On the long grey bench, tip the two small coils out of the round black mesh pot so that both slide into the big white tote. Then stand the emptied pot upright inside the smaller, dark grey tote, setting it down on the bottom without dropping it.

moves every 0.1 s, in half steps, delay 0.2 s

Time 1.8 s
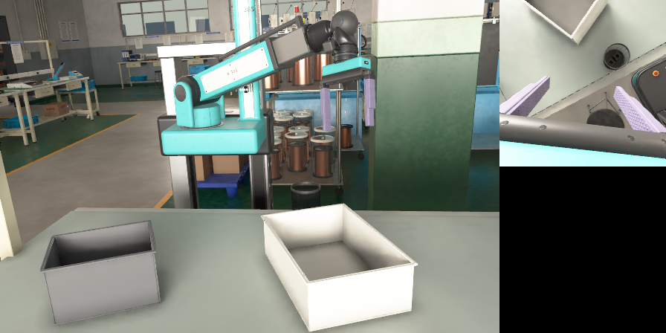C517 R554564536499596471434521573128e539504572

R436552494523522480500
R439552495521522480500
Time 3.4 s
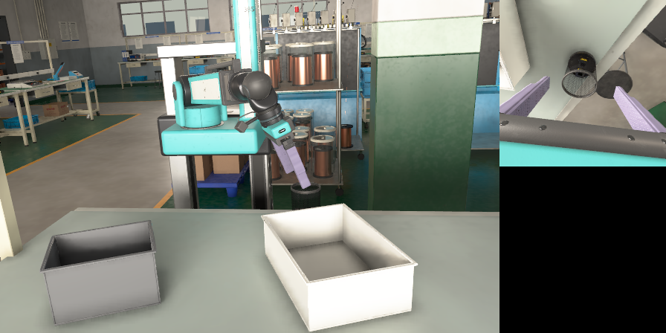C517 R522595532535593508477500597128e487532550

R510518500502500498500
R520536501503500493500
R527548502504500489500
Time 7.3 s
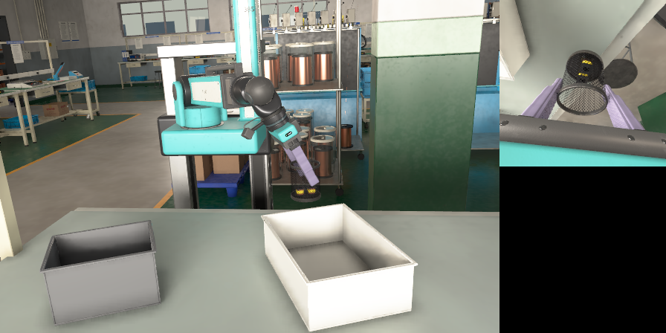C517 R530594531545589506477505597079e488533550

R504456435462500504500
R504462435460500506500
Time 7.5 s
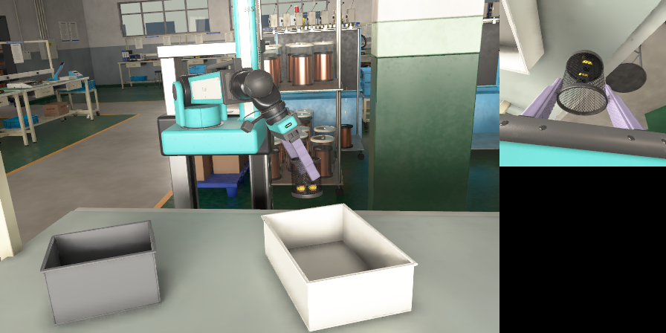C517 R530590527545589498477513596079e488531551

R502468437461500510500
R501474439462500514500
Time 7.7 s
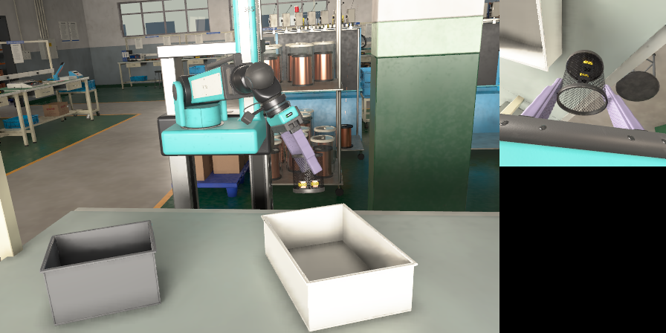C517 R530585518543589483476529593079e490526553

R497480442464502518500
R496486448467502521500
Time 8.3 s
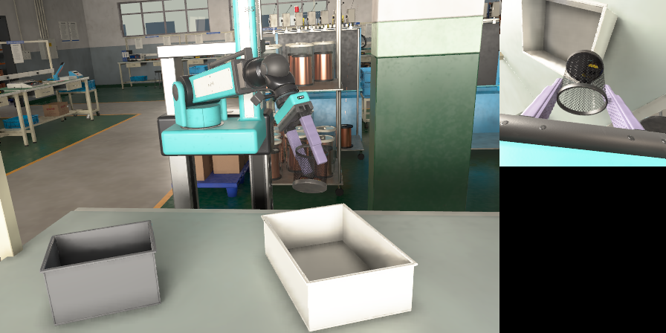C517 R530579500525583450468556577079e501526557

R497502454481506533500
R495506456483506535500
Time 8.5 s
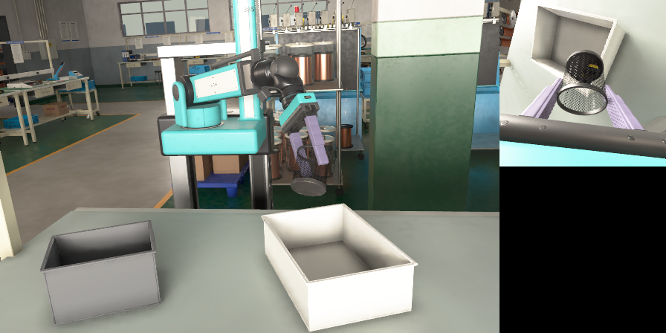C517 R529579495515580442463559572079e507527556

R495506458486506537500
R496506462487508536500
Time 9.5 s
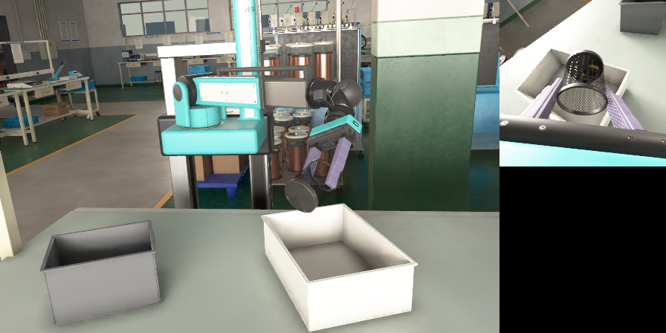C517 R527584476457562435439533572079e542542539

R495512483512512535500
R496512485513512532500
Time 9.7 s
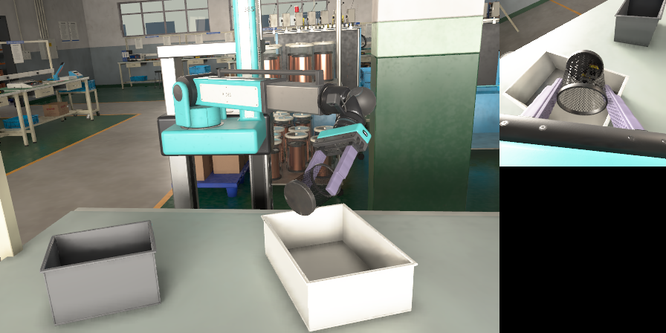C517 R526585475448559438439525575079e546543537

R498510488512510524500
R498508490509508519500
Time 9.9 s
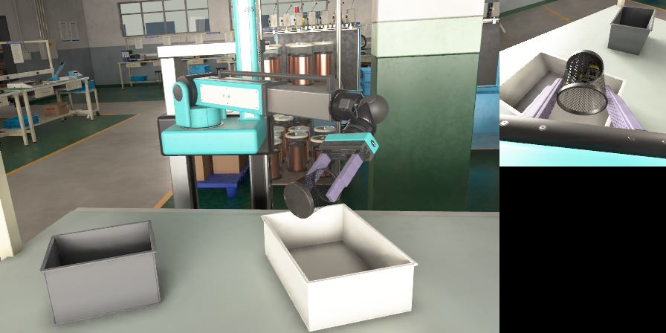C517 R526587472436553444440511579079e555549528

R497504496504506512500
hold
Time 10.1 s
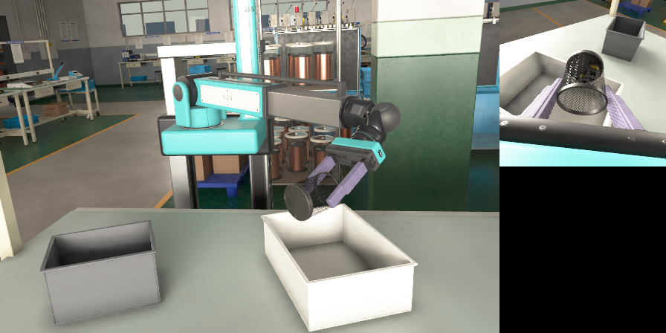C517 R526588471430550449443503582079e558552524

R500498500500500500500
hold
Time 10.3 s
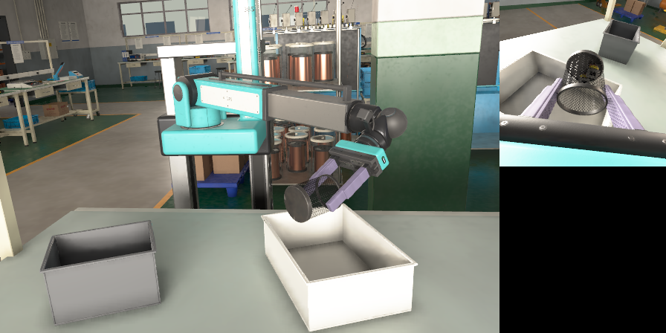C517 R526588471427548451444500583079e559553523

hold
R498500500495500507500
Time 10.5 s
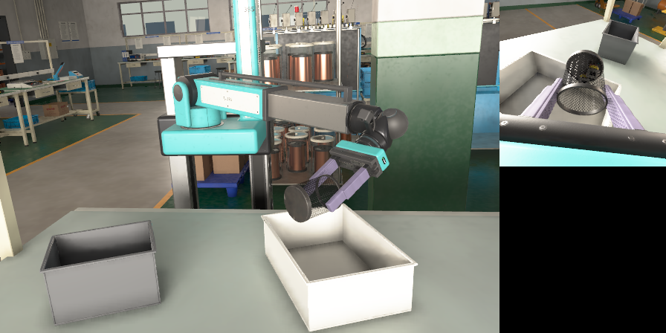C517 R526588471428549451444500583079e559553523

R498502502490500516500
R500506502487500520500
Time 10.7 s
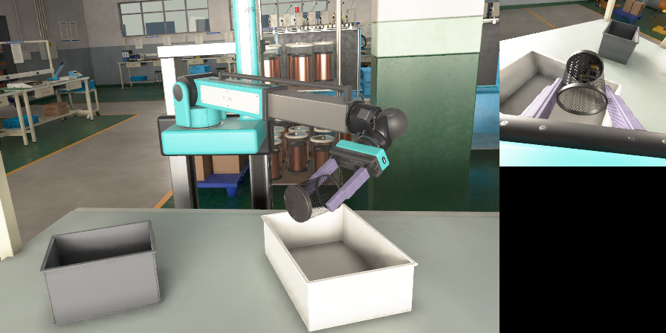C517 R526588471427548451444500583079e560554524

R503508504485500521500
R503510504485500521500
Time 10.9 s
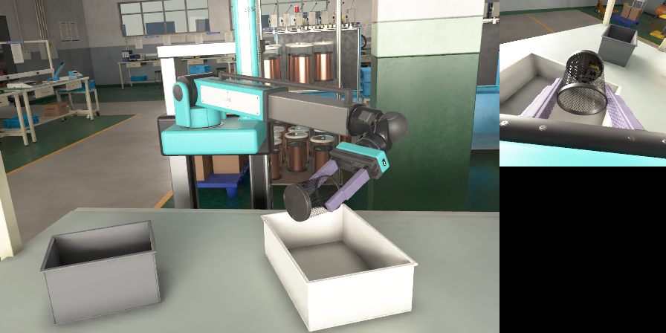C517 R525588471425541449444500583079e562559525

R503512506487500520500
R505514503487500520500
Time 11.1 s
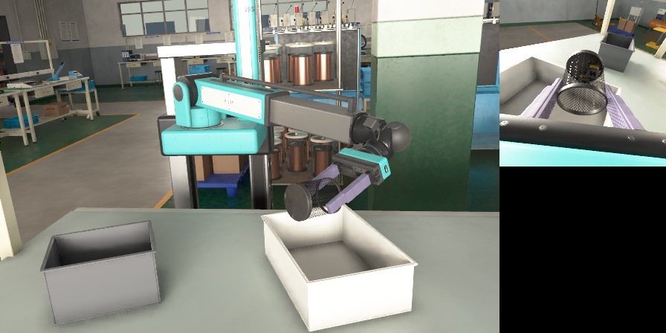C517 R526589471422533447444500583079e564565527

R507514505485500521500
R509514505485500521500
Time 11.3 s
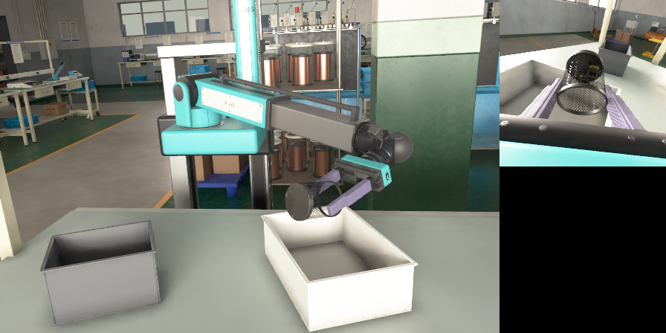C517 R526590472420526446444500583079e564568527

R509510505485500521500
R507506505487500520500
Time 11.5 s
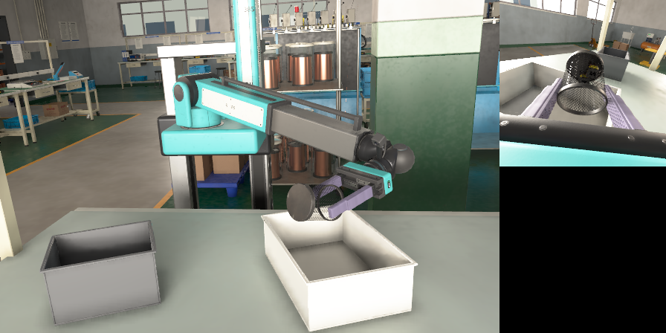C517 R526592472418517445444500583079e566575528

R507504505489500520500
R505502505490500516500
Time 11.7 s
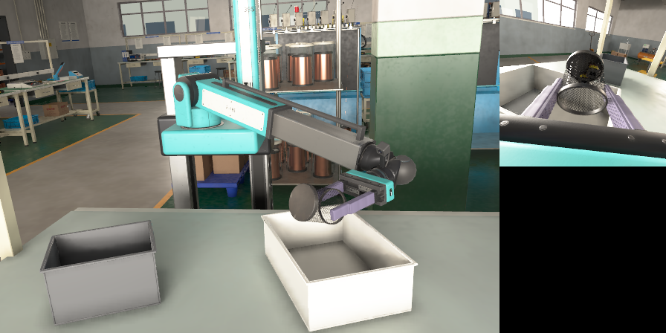C517 R528593473417506444444500583079e568585529

R505500503492500511500
R502500502495500507500
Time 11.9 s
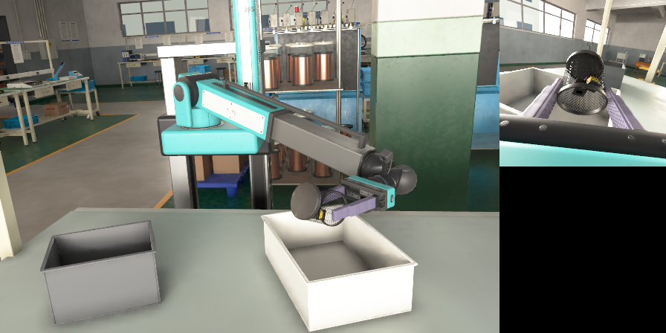C517 R528594473417498444444500583079e569590529

hold
R500498500
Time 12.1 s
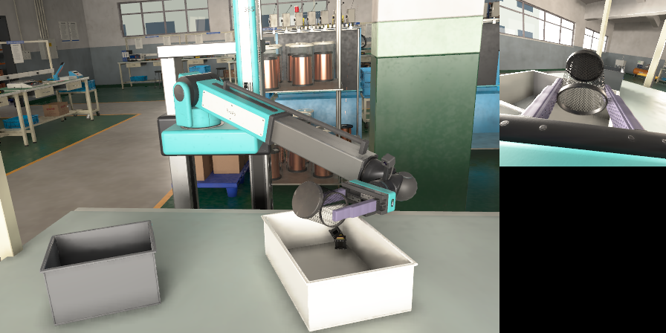C517 R529594474417494444444500583079e569592530

hold
hold
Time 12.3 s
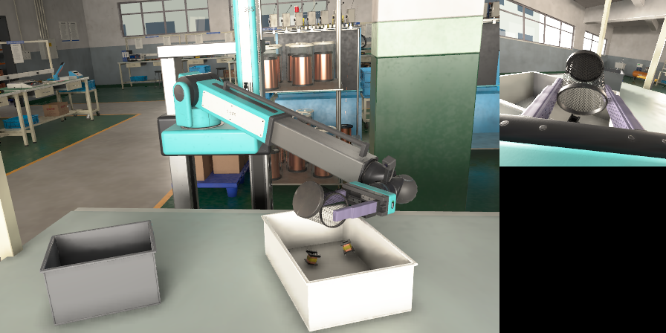C517 R529594474418493444444500583079e569592530

hold
R495484497507500491500
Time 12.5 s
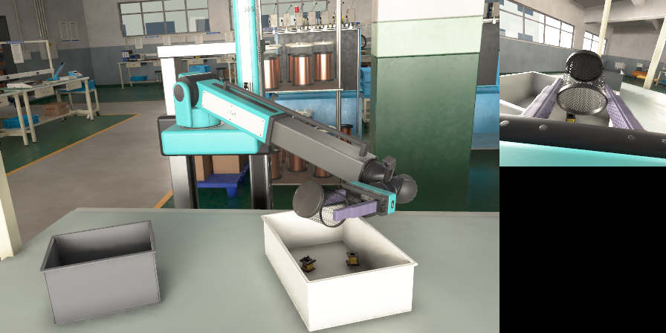C517 R529594474418493444444500583079e569592530

R489468494511500480500
R479458493514502472500
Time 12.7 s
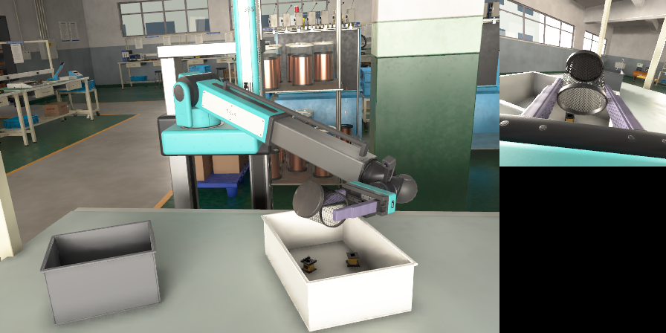C517 R529594474417494444444500583079e569589529

R472456490511506468500
R462460488507510465500
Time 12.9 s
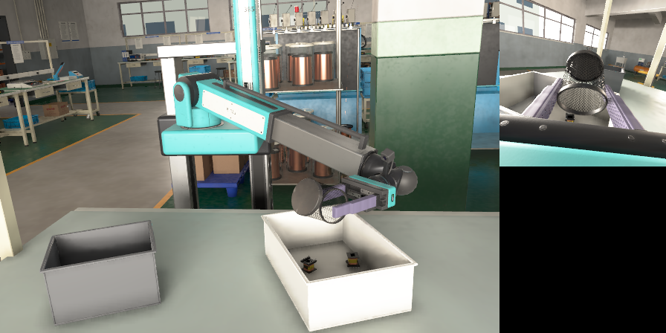C517 R527590473417504444444501583079e567579529

R451468487502514463500
R441474487497516466500
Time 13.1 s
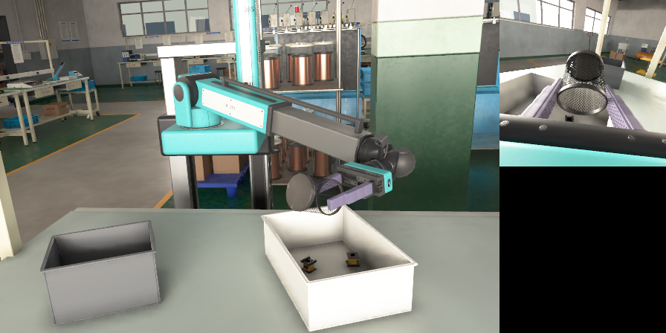C517 R524585472417516447446504584079e564567526

R439478485495516466500
R435482486495516466500
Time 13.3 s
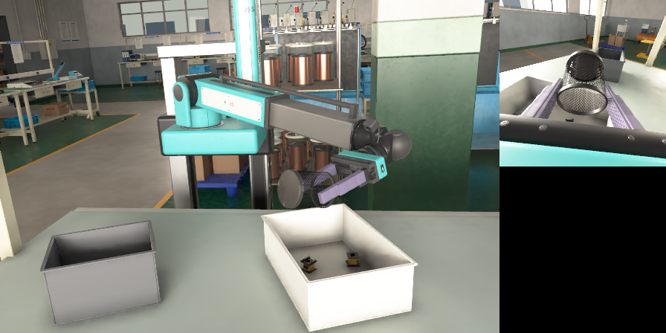C517 R519582470417528451452511587079e558558522

R433482484494518464500
R430484483492518465500
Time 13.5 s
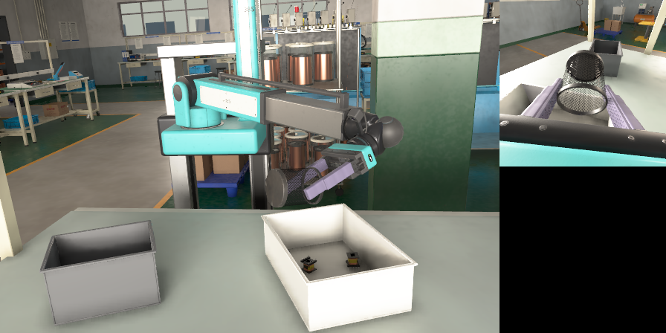C517 R512580469419537455459518589079e551551518

R428486483493518467500
R427486483495518466500
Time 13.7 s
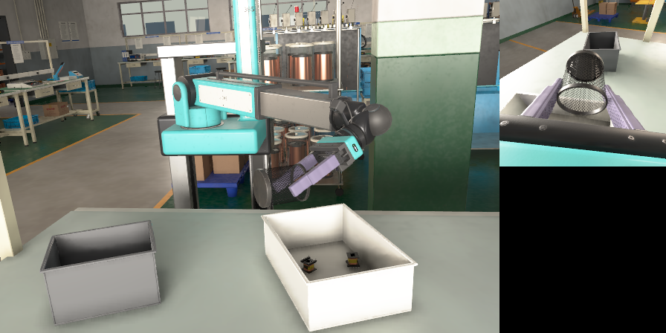C517 R505578467421547460468525591079e543544514

R426486481495518466500
R426488481495518466500
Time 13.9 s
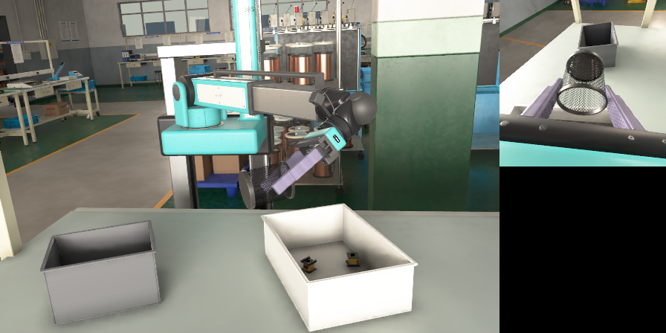C517 R497577465425555464478531593079e533537511

R424488482493518467500
R424488480493516467500
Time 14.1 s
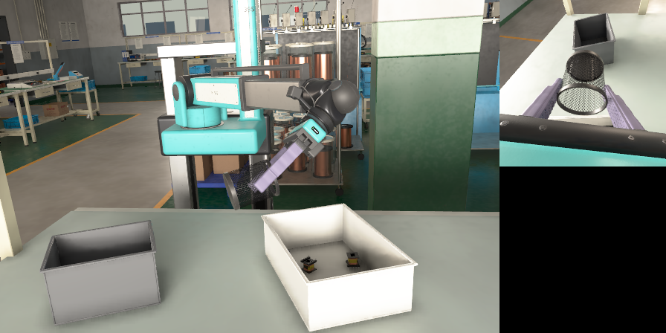C517 R491576464429562466485534593079e528534509

R424492480495516466500
R424492480495518466500
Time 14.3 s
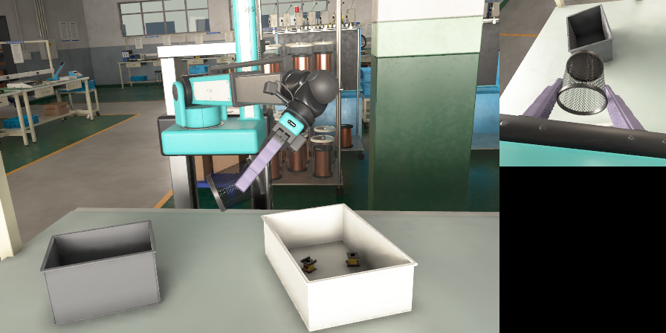C517 R481575461437572470499538593079e512526504

R424492480492518465500
R424492480492518465500
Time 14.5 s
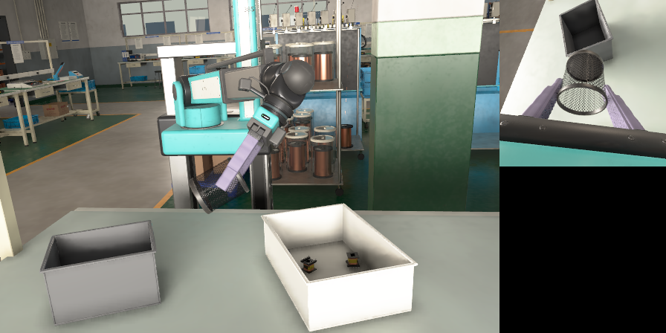C517 R474574459445579472509539592079e500521501

R424496480495518466500
R426496479495518466500
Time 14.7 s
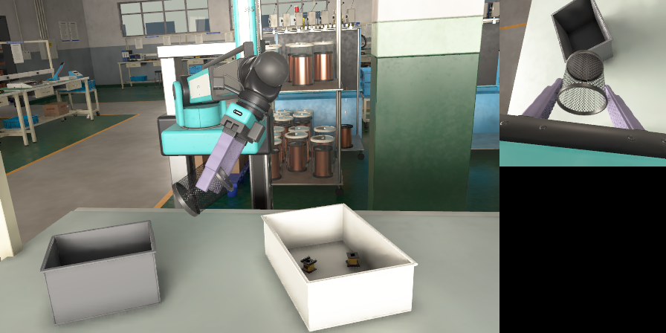C517 R466573457454585473520539590079e487517499

R428498479493516467500
R428498481493518467500
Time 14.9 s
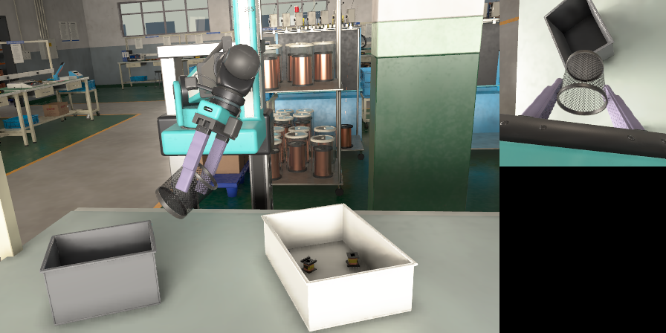C517 R460573455461588475529538588079e481516497

R430498481495518466500
R432500480495518466500
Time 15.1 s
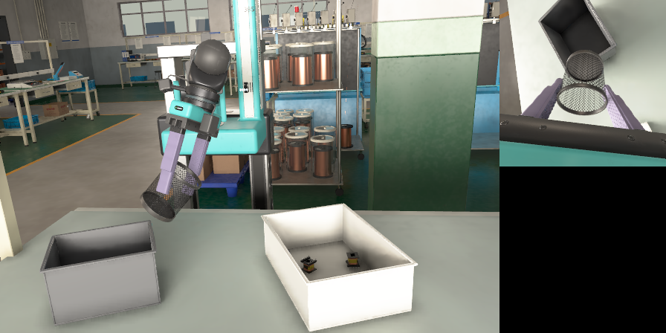C517 R450573453473593474541535584079e463512494

R434502480494518464500
R436504482492518465500
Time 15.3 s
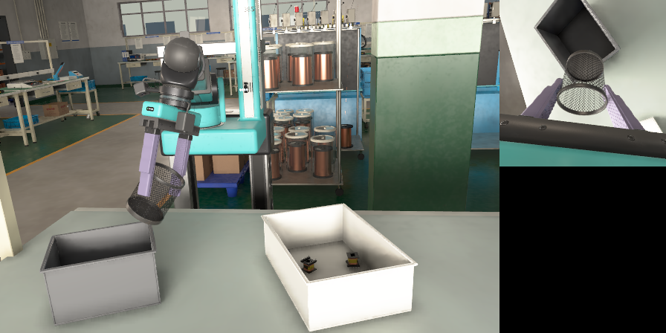C517 R443573451483595474551531581079e450511493

R438504481493516467500
R443506483493516467500
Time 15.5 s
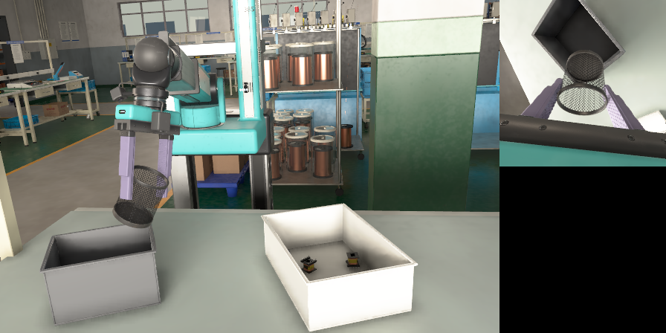C517 R436573449494596473560525576079e438511492

R445506482495518466500
R449506484495518466500
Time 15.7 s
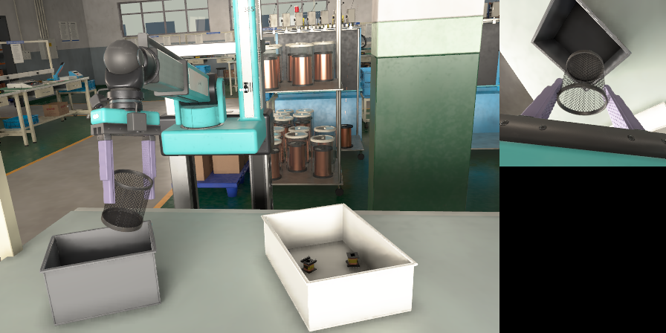C517 R430574447504596471567519572079e426512492

R455508485495516468500
R464508489496512474500
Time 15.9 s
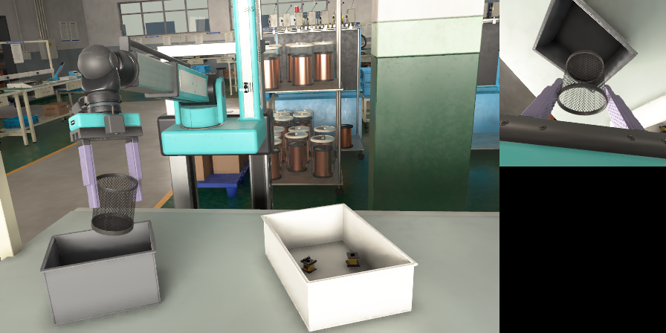C517 R424575445514594468574511567079e416514491

R474506492497510482500
R487502496
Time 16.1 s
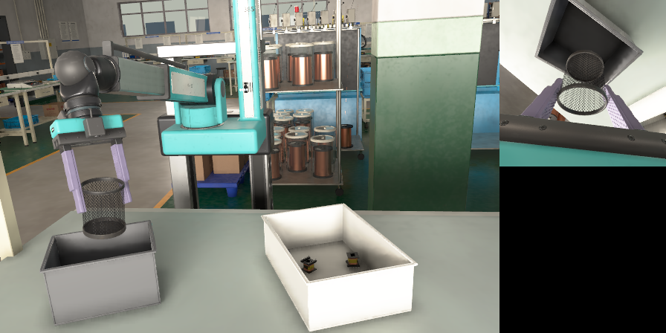C517 R421575444521592466577506564079e411515491

R496500499500502498500
hold
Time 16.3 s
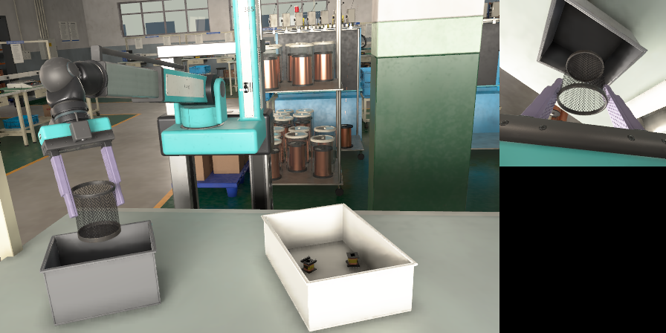C517 R417576443527589464580500560079e404518492

hold
R501524504
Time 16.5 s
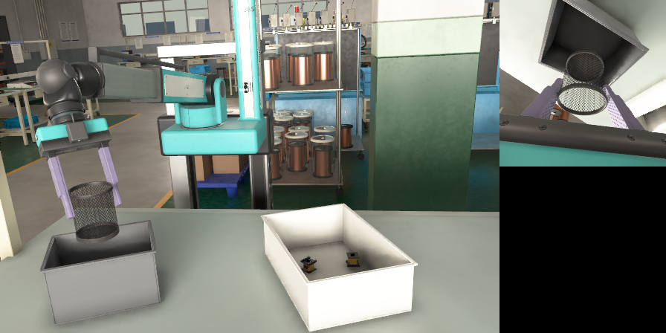C517 R417576442527589464580500560079e404518492

R501550504
R501570504
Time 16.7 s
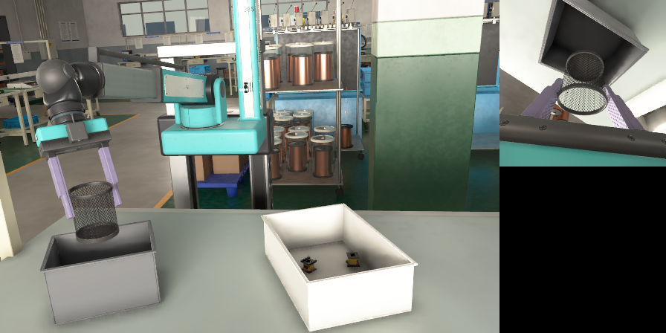C517 R417578443527589464580500560079e404519492

R500574502
R500578502
